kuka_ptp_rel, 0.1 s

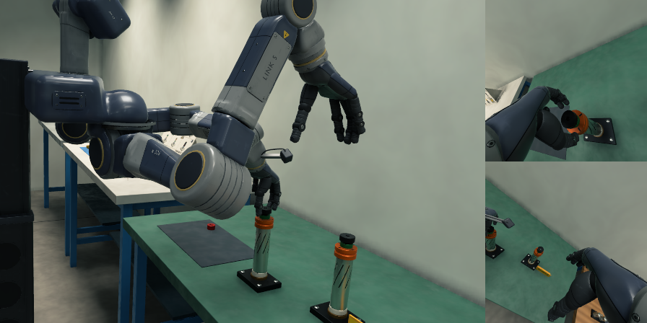R joints 80 95 -28 84 85 -116 3, 374 -461 462, 0 0 -100, 100 0 0, 96, tips 15 -12 123, 21 106 124, 4 106 125, -13 107 122, -28 104 102. L joints -20 96 -93 61 61 -101 105, 503 -138 214, 0 0 -100, -89 -45 0, 59, tips 15 -12 124, 24 -85 125, 6 -86 125, -10 -40 66, -21 -39 60. Torso joints 578. Base. Camera -160 -1034 549, 53 83 -19, 85 -53 8

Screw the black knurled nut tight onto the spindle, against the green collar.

R: PTP_REL {A1 -0.03, A2 0.08, A3 0.01, A4 -0.09, A5 0.01, A6 -0.01, A7 -0.01}
L: PTP_REL {A1 -2.99, A2 -0.59, A3 0.66, A4 -5.92, A5 0.54, A6 -3.36, A7 4.07}
L: GRIP(48.1)
L: SET_thumb({thumb_x 0.0, thumb_y -1.5, thumb_z 0.1})
L: SET_index({index_x 0.0, index_y -3.9, index_z 0.0})
L: SET_middle({middle_x 0.0, middle_y -2.9, middle_z 0.0})
